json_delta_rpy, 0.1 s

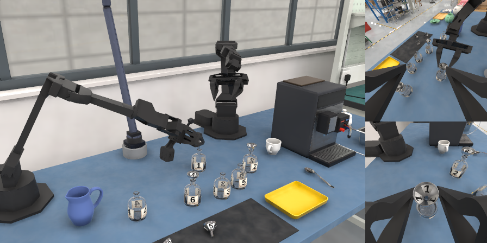R 256 124 118, -3 81 -59, 100 5 2, 37. L 263 236 265, 44 -69 -58, -89 -43 -15, 66. Camera 1073 -605 631, -73 58 -37, 62 78 1

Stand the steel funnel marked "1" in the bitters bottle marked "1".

{"right": {"position": {"x": 0.4, "y": 0.1, "z": -5.3}, "rotation": {"roll": -0.5, "pitch": 0.1, "yaw": -0.1}, "grip": 0.40}}
